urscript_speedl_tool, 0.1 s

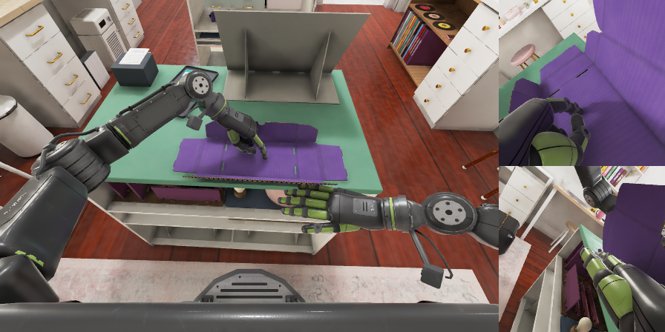R 153 476 169, -38 92 10, -89 -39 24, 30, tips 56 104 75, 27 143 97, 4 153 102, -18 145 98, -38 123 86. L -17 492 396, 4 99 -10, -99 5 10, 0, tips 33 -78 94, 28 -110 121, 6 -40 64, -9 -38 59, -21 -37 55. Base. Head 0 55. Camera 1229, 0 82 58, 100 0 0

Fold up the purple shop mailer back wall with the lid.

speedl(in_tool([-0.062, 0.075, 0.025, 0.13, -0.14, 0.23]), a=5) # right
rq_move(177) # right
set_thumb([0.000, 0.000, 0.000]) # right
set_index([0.000, 0.000, 0.000]) # right
set_middle([0.000, 0.000, 0.000]) # right
set_ring([0.000, 0.000, 0.000]) # right
set_little([0.000, 0.000, 0.000]) # right
speedl(in_tool([0.000, 0.000, 0.000, 0.00, 0.00, 0.00]), a=5) # left
rq_move(255) # left
set_thumb([0.000, 0.000, 0.000]) # left
set_index([0.000, 0.000, 0.000]) # left
set_middle([0.000, 0.000, 0.000]) # left
set_ring([0.000, 0.000, 0.000]) # left
set_little([0.000, 0.000, 0.000]) # left
set_base([0.000, 0.000, 0.00])
set_head([0.00, 0.00])
